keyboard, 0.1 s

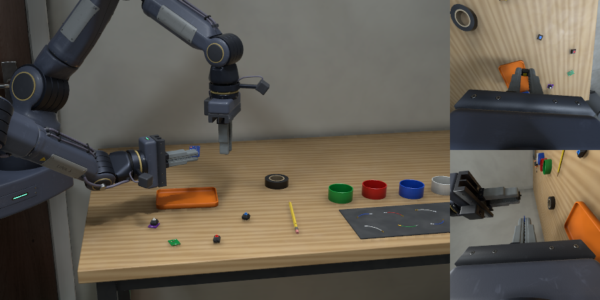R -82 479 1351, 90 1 44, 0 100 -1, 1. L -3 456 1342, 1 100 -1, -26 0 -96, 14. Camera 1413, 0 33 95, 100 1 0

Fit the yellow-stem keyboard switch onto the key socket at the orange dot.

R> x1 L> a17 r11 w16 q4 x14
